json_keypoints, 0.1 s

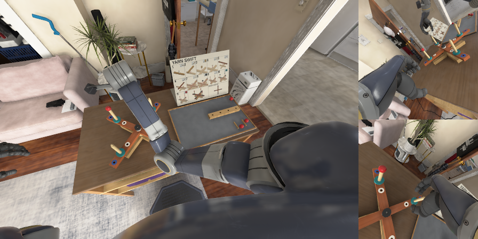R 540 59 252, 0 -1 -100, 100 3 0, 38, tips 15 20 124, 24 73 125, 7 73 125, -10 40 66, -21 39 60. L 382 472 245, 26 -31 -91, -58 70 -41, 56, tips 15 -11 125, 21 -82 126, 4 -82 125, -13 -83 122, -27 -84 109. Base. Head -19 56. Camera 101 -20 669, 53 -18 -83, -32 -95 0
{"right": {"points": [539.9, 59.8, 371.6, 510.9, 57.7, 251.6, 568.8, 59.5, 251.6], "thumb": [14.8, 20.1, 124.3], "index": [23.5, 72.9, 125.1], "middle": [6.5, 73.3, 125.5], "ring": [-9.6, 40.3, 65.9], "little": [-21.3, 39.4, 59.7]}, "left": {"points": [350.3, 509.9, 353.9, 359.8, 498.9, 228.9, 404.2, 445.4, 260.2], "thumb": [15.0, -11.0, 124.7], "index": [21.1, -82.4, 125.7], "middle": [4.2, -82.1, 125.2], "ring": [-12.6, -82.8, 121.8], "little": [-27.0, -84.3, 109.0]}, "base": [0.0, 0.0, 0.000], "head": [-0.329, 0.976]}

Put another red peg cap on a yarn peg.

{"right": {"points": [520.9, 4.4, 352.3, 491.4, 2.7, 232.5, 549.2, 1.5, 232.2], "thumb": [14.7, 20.3, 124.3], "index": [23.5, 73.7, 125.1], "ring": [-9.7, 40.3, 66.0], "little": [-20.7, 39.3, 59.9]}, "left": {"points": [350.0, 510.1, 353.9, 359.5, 499.2, 228.8, 403.9, 445.7, 260.1], "thumb": [14.9, -11.1, 124.7], "index": [21.1, -82.7, 125.6], "ring": [-12.6, -83.0, 121.8], "little": [-27.0, -84.5, 109.0]}, "base": [0.0, 0.1, 0.000], "head": [-0.327, 0.975]}
